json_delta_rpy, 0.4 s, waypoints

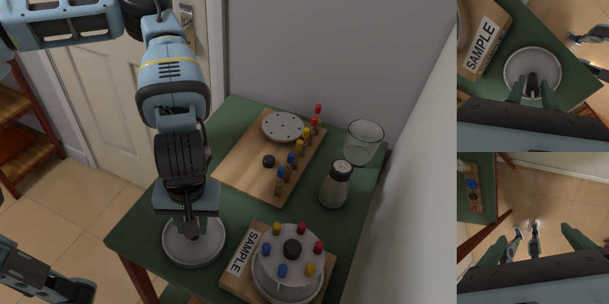R 359 -166 765, 0 0 -100, 0 -100 0, 110. L 452 119 894, 0 0 -100, -100 -6 0, 32. Base. Camera 564 -220 1474, -8 68 -73, 99 10 -1

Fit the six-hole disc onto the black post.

{"right": {"position": {"x": 0.0, "y": 0.0, "z": -0.2}}, "left": {"position": {"x": 0.3, "y": -0.2, "z": 17.0}, "rotation": {"roll": -0.1, "pitch": 0.0, "yaw": 0.2}}, "base": {"forward": 0.0, "left": 0.3, "turn_left": 0.0}}
